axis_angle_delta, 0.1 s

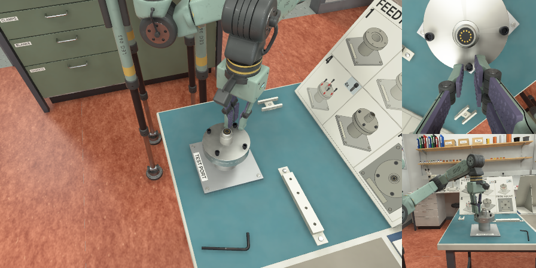R 633 124 104, 0 0 -100, -71 -70 0, 15. Base. Camera 1042 -27 591, -62 11 -78, 19 98 -2

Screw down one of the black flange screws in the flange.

position: -0.3 0.0 0.0; rotation: -0.95 -0.29 0.06 0.1; gripper: 1.2
base: 0.0 0.0 0.0
